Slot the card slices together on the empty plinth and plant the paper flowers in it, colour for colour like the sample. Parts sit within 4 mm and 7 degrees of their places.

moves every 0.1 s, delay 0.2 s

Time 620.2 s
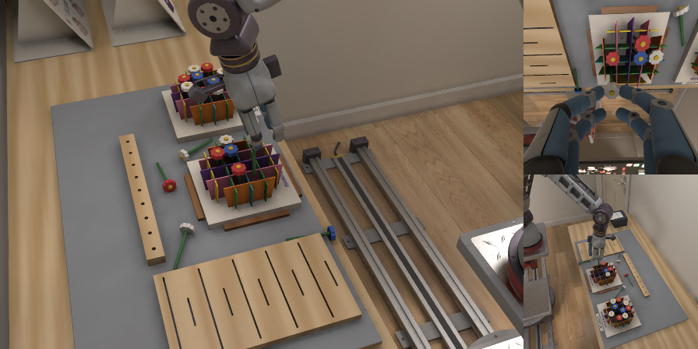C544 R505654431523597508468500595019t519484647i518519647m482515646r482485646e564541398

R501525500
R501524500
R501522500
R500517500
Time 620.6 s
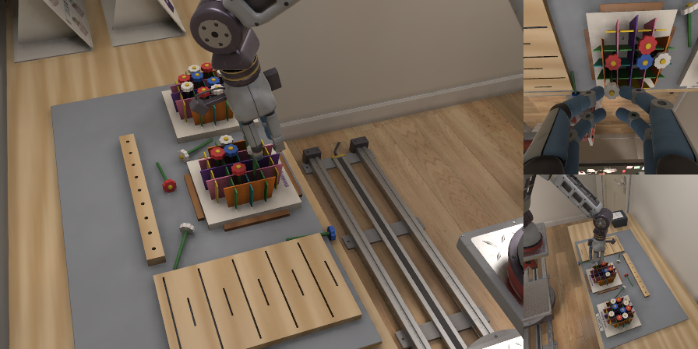C544 R505661431523597508468500595019t519484647i518519647m482515646r482485646e562543399

R500512500
R500508500
R500504500
hold
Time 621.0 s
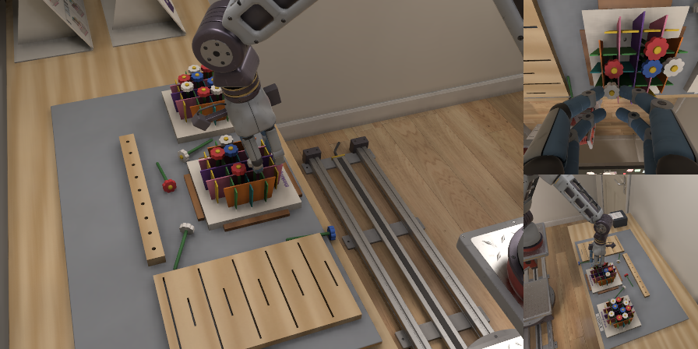C544 R505667431523597508468500595019t519484647i518519647m482515646r482485646e558546400

R500500500
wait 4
R500502500
R500504499
R500506499
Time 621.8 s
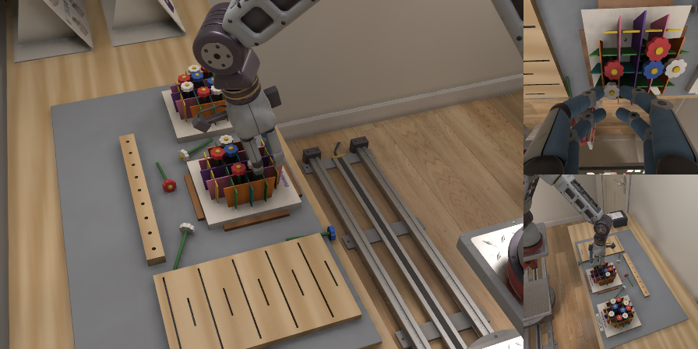C544 R505668431523597508468500595019t519484647i518519647m482515646r482485646e558546400

R500505499
R500504500
hold
hold
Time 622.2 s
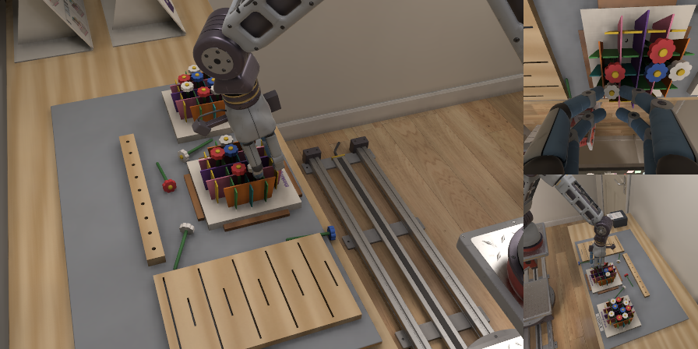C544 R505670430522597508468500595019t519484647i518519647m482515646r482485646e557547401

hold
Rt500501500i500499499
Rt500501500i500499500
Rt500499500i500501500m500501500r500499500
Ri500501500
Rt500498500i500502500m500502500r500498500
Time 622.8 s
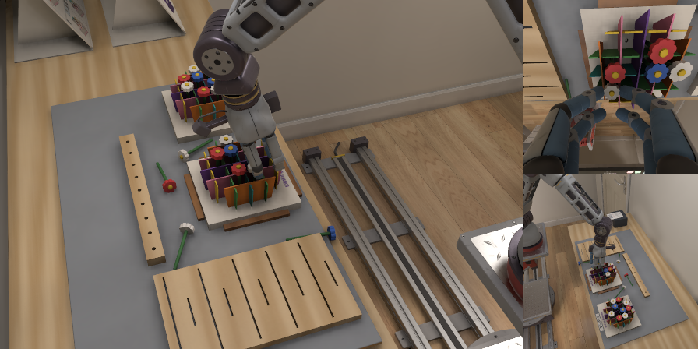C544 R505670430522597508468500595019t519484647i518520647m482515646r482485646e557547401

Rt500498500m500502500r500498500
Rt500495500i500504500m500505500r500495500
Rt500495500i500503500
Ri500501500m500504501r500496501
Rm500503501
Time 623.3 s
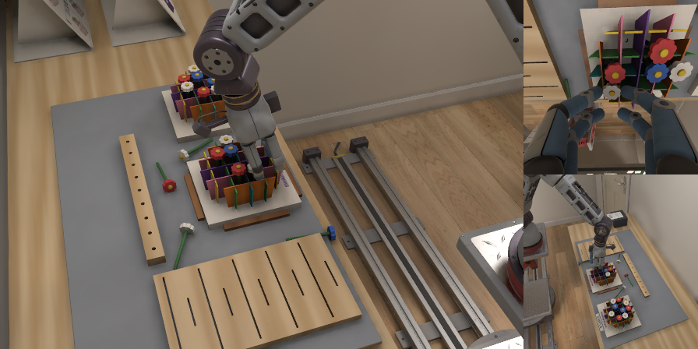C544 R505670430523597508468500595027t519480647i518523647m482519646r482481646e557547401

Rr500498501
Rr500499500
hold
hold
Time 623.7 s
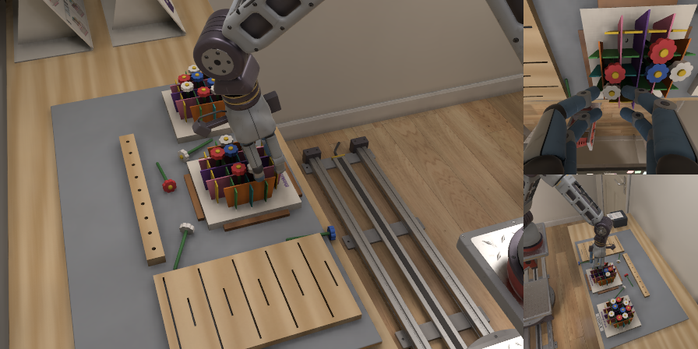C544 R505670430523597508468500595030t519478647i518523647m482522647r482478647e557547401

R500489500
R498478502500499499500t500499500m500501500r500499500
R486473510499494497500
R472479519498488493500r500499500
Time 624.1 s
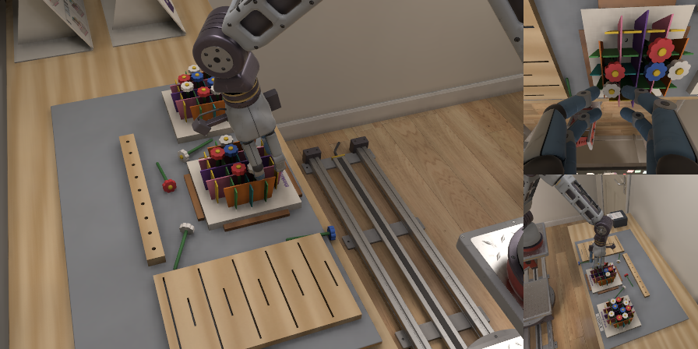C544 R505668431523597508468500595030t519478647i518523647m482522647r482478647e557547401

R458493529497483489500m500501500
R451506534496480487500
R447514537496478486500
R448514536496478487500
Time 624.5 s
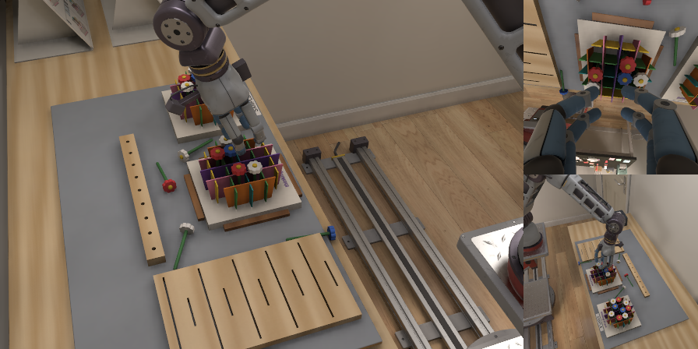C544 R493661439531594510452507587030t519477647i518523647m482523647r482477647e552551403

R454514532497480488500
R461514527498483489500
R467515523498485491500
R474524518499489494500
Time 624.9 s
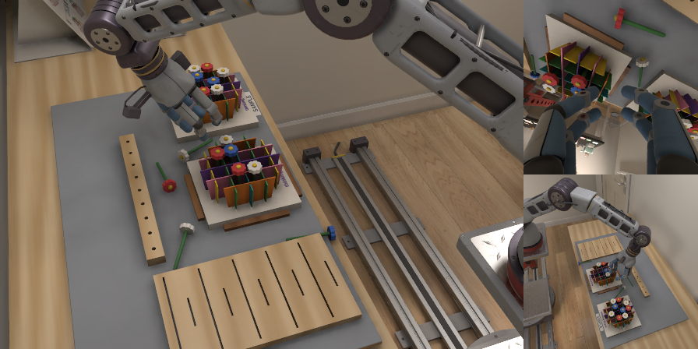C544 R474666452544588515432522570030t519477647i518523647m482523647r482477647e532579411

R482530513499493496500
R491529506
R496521502
R499510500
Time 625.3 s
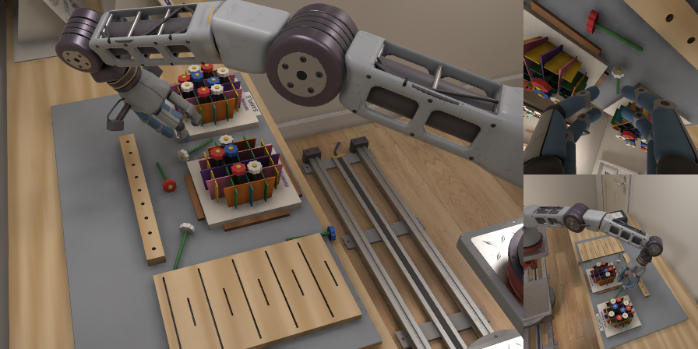C544 R464675459549585520425530560030t519477647i518523647m482523647r482477647e522606414

hold
hold
hold
hold
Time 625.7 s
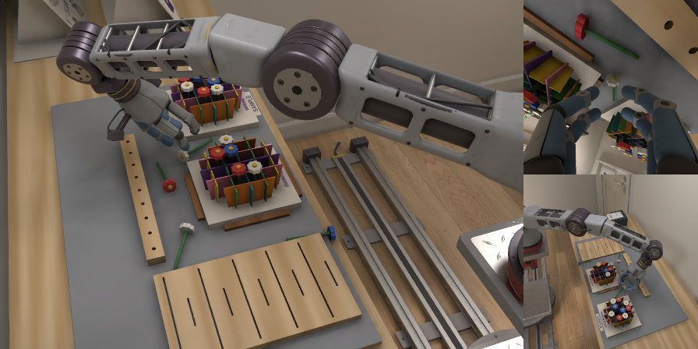C544 R464680459549585520425529560030t519477647i518523647m482523647r482477647e521612414

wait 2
R502508501503498497500
R504516501506496495500
R505521501505497496500
R505515503
R503509503
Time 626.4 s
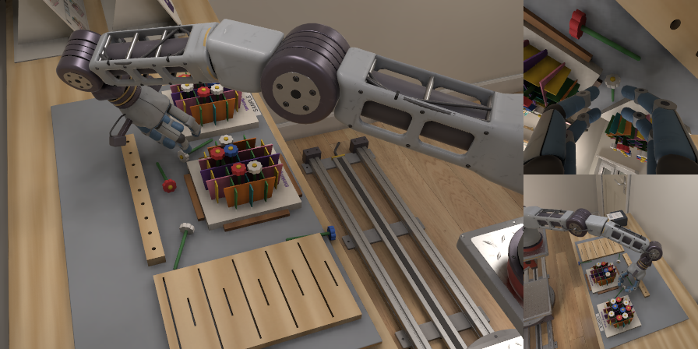C544 R465683459552582525425530559030t519477647i518523647m482523647r482477647e520614413

hold
hold
Rt500502500i500497500m500498500r500502500
Rt500506500i500494500m500494500r500505500
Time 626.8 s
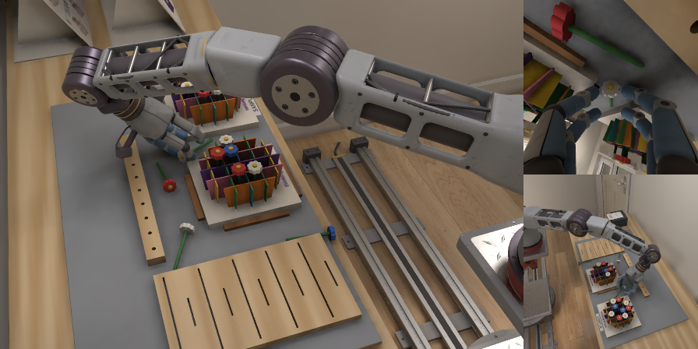C544 R466687460552581527425529559030t519477647i518523647m482523647r482477647e520614413

Rt500509500m500491500r500509500
Rt500505500i500494500m500495500r500505500
Rt500500499i500499500m500494500r500505500
Rt500503499i500496498m500498499r500501499
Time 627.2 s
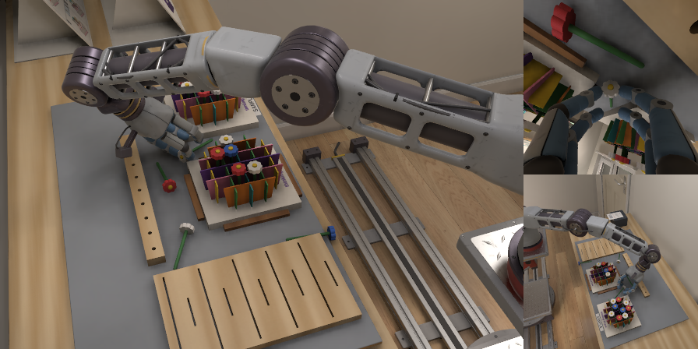C544 R466687460552581527425529559021t519482647i518519647m482518647r482482647e520614413

hold
Ri500497499
hold
hold
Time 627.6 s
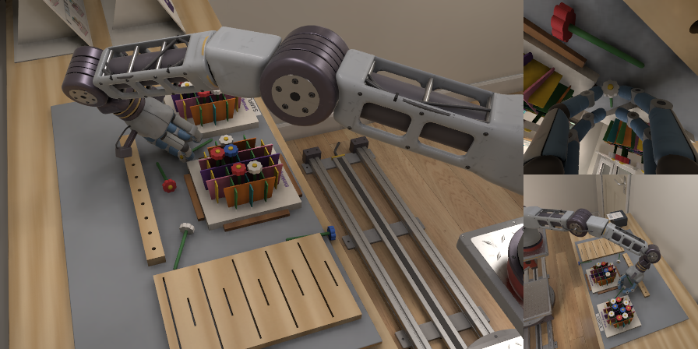C544 R466687460552581527425529559020t519482647i518518647m482514646r482485646e520614413

hold
hold
R500492500
R500483500
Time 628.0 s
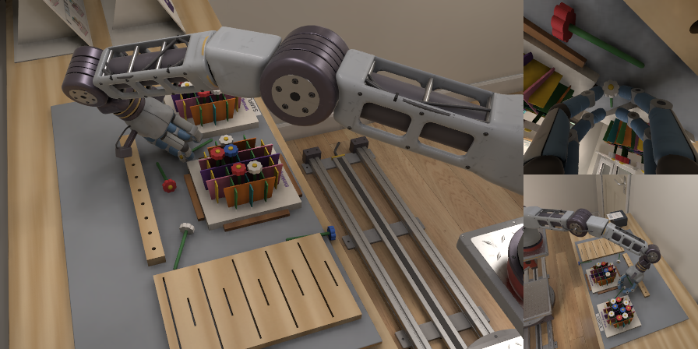C544 R466687460552581526425529559019t519483647i518519647m482515646r482485646e520614413

R500473500
R501469499
R503460495497498500500
R507455490492495500500
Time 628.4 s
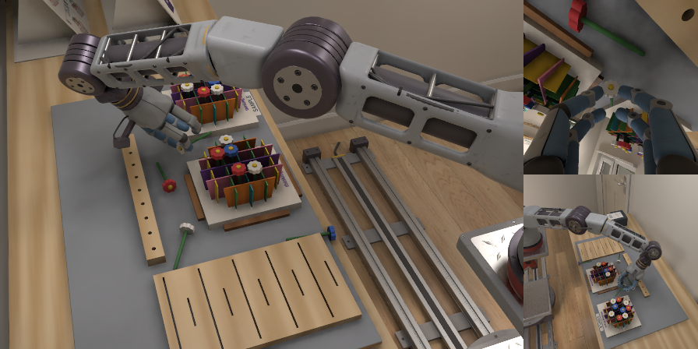C544 R466679460552581527424529559019t519483647i518518647m482515646r482485646e520610413

R512459484480489501500
R516468479468483503500
R520475474461478506500
R522477469459477510500
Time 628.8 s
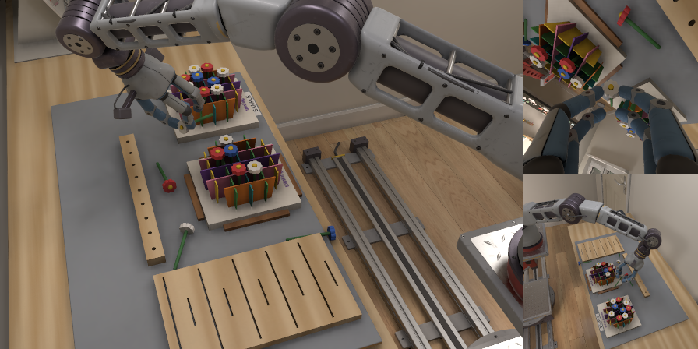C544 R469663455549586517419538544019t519483647i518518647m482515646r482485646e525595412

R524478467460478515500
R525478466462479519500
R525479467466480523500
R523484470470483524500
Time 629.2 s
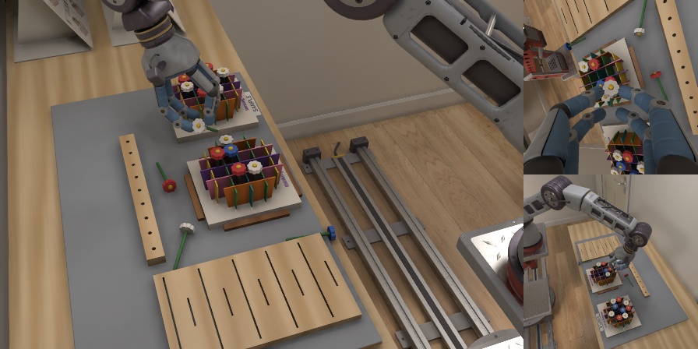C544 R478654442535592481407535495019t519483647i518518647m482515646r482485646e536575415

R516500478479489518500
R509516487489495510500
R503524495
R501519499
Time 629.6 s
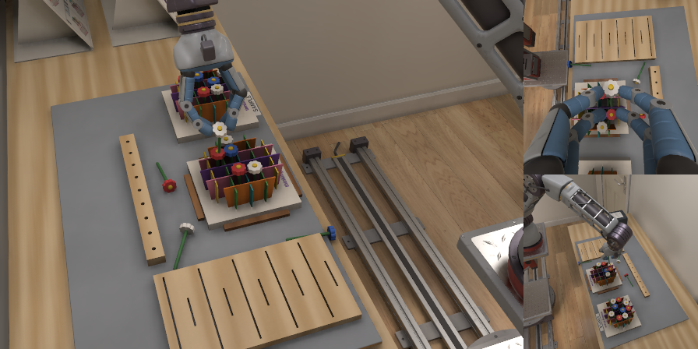C544 R486651431517588455405502468019t519483647i518518647m482515646r482485646e550559416

R499511500
R500504500
hold
hold
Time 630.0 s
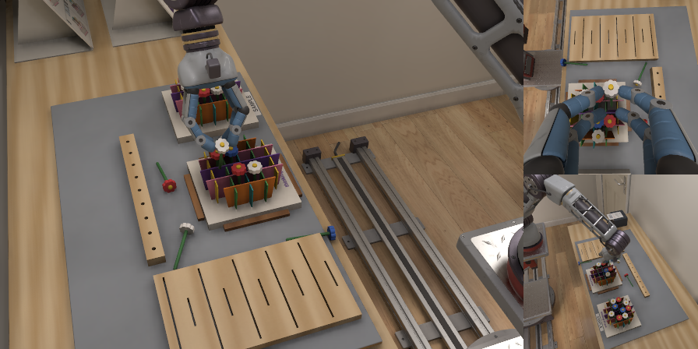C544 R486657430516587453405500468019t519483647i518518647m482515646r482485646e549561417

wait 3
R499506503
R497512506501499501500
R496512508507500503500
R497505508515500506500
R498498508523500508500
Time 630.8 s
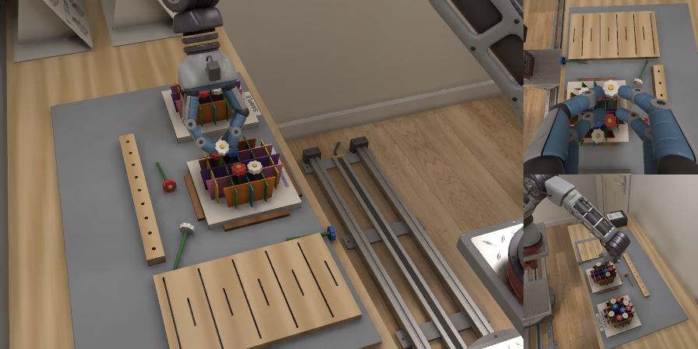C544 R486660431516587454406500467019t519483647i518518647m482515646r482485646e548562418

R497497508528500509500
R498497507530500510500
R498497506530500510500
R499497505530500510500
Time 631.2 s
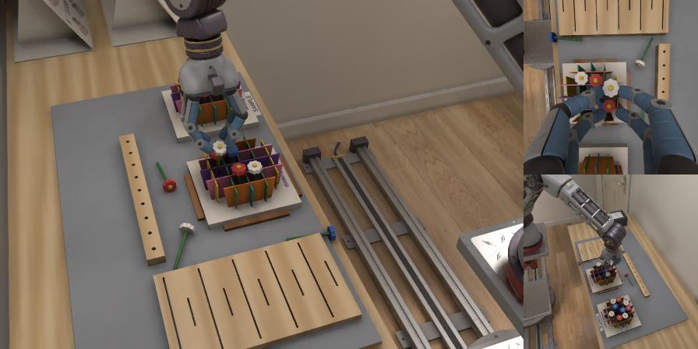C544 R484661435507598480405500467018t519484647i518518647m482515646r482485646e553554411

R498496504529500510500
R498497503524500508500i500498499r500501500
R499497501517500506500
R501497498505500502500
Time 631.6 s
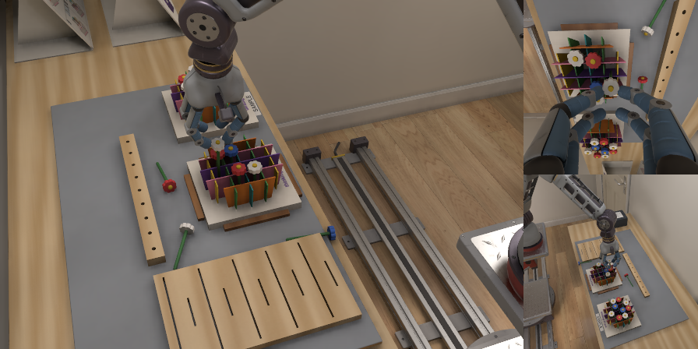C544 R483660439493598520405500467017t519484647i518517647m482515646r482485646e560544399

R502494495495500498500
R502494496491500497500
R501495495492500497500
R501498496495500498500
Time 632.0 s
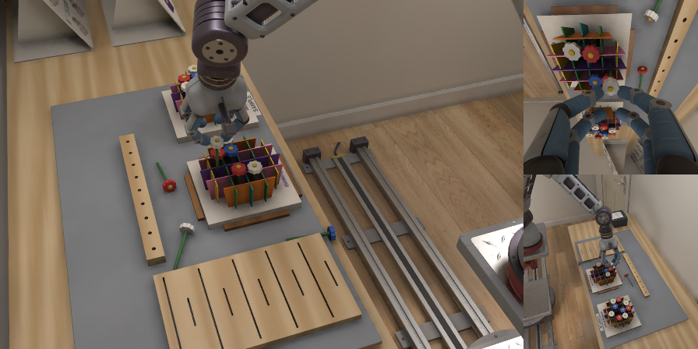C544 R483658438489595530406499467016t519484647i518517646m482515646r482485646e562542396

hold
hold
hold
hold
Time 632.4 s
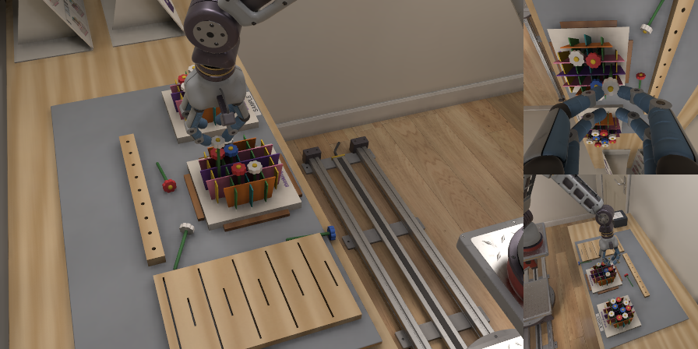C544 R484657437492597523406499467016t519484647i518517646m482515646r482485646e562542397

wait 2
R499509501501500500500
R499518501502500499500
R499522501503500498500
R500518500503500499500
R500511500
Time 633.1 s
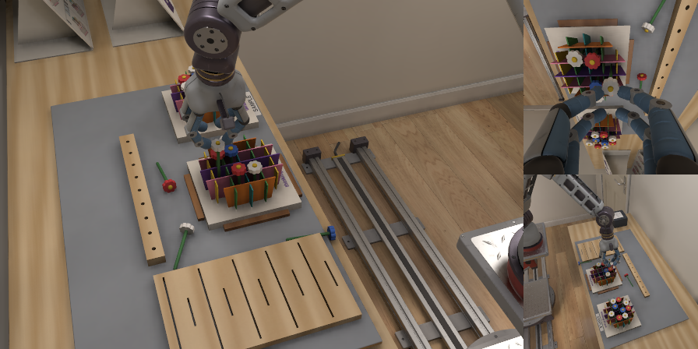C544 R483660437492597524406500467016t519484647i518517646m482515646r482485646e560544398

R500505500
hold
R500500500
hold
